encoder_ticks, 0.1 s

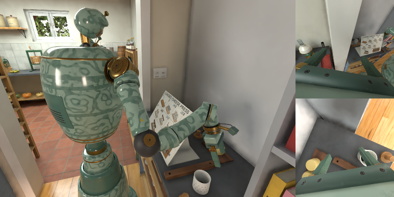R joints -33 36 52 110 69 -116 -75, 160 -664 132, -4 -39 -92, -100 7 1, 87. L joints 56 70 -18 103 -84 87 -65, 464 301 501, 40 -80 -45, -91 -40 -10, 110. Torso joints 397. Base. Camera -392 -657 593, 77 51 -38, 55 -83 -1
1672,2462,2644,3298,2833,725,1200,87,2680,2850,1840,3222,1096,3038,1306,110,397,0,0,2048

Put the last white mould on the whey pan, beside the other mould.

1630,2386,2674,3314,2769,786,1155,87,2679,2849,1840,3223,1095,3037,1306,110,397,0,0,2048
